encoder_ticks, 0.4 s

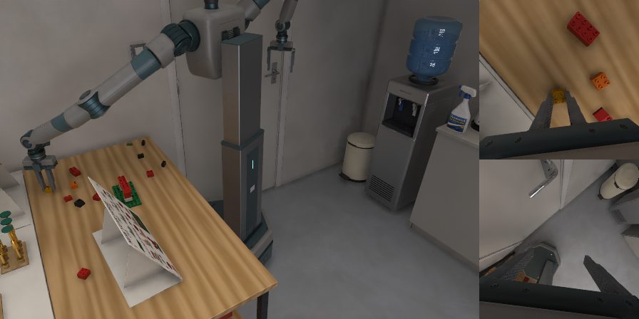R joints 35 145 -119 141 66 -18 73, -42 -537 326, 0 0 -100, -95 -31 0, 128. L joints 33 56 -47 35 -101 63 -81, 478 751 19, 0 0 -100, -79 -61 0, 30. Torso joints 931. Base. Camera -1020 1406 1030, 46 -71 -53, -84 -55 0
2449,3695,697,3658,2801,1849,2877,128,2428,2680,1512,2452,898,2759,1126,30,931,0,0,2048

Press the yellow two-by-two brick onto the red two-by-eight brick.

2448,3695,695,3657,2801,1850,2875,128,2322,2813,1520,2717,928,2755,1294,21,931,0,0,2048
